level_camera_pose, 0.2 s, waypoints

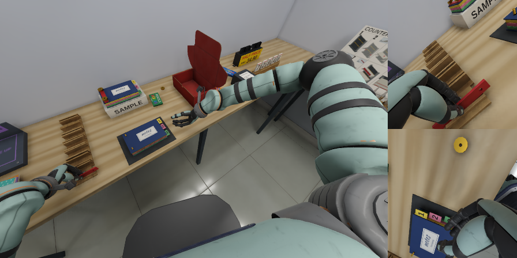R -69 452 358, -99 11 -10, 11 99 1, 18, tips 13 24 105, 18 54 106, 4 54 106. L -411 516 128, 11 99 9, 57 1 -82, 0, tips 13 -34 104, 17 -46 106, 3 -48 105. Base. Camera 545, 3 82 57, 100 -4 0
R483613339401511490511599501018t500500500i500500500m500500500 L397629282511599509557501418000t500500500i500500500m500500500 B500500500

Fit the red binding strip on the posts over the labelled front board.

Rm500499500 L399625284511599509557501418000t501490496i499508497m500502499 B500500499
